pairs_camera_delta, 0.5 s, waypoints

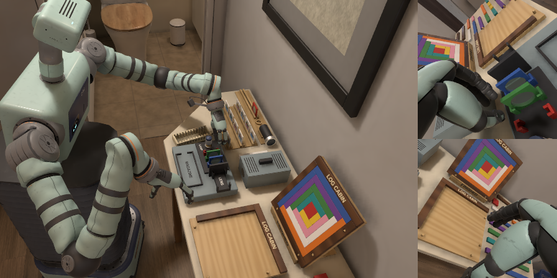R -100 152 910, -5 71 71, 100 7 0, 81, tips 13 -10 103, 18 89 104, 3 90 105. L 34 4 1261, -2 75 66, -45 -60 67, 15, tips 12 -25 104, 18 -53 105, 3 -54 105. Base. Camera 1013, 5 -71 -71

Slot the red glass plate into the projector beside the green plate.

R: position x=+0 y=+0 z=+0 | L: position x=+81 y=-94 z=+98 rotation rx=+1.4 ry=-22.6 rz=-22.7 grip=-1 thumb thumb_x=+0 thumb_y=+0 thumb_z=+0 index index_x=+0 index_y=+0 index_z=+0 middle middle_x=+0 middle_y=+0 middle_z=+0 | base forward=+0 left=+0 turn_left=+0.0
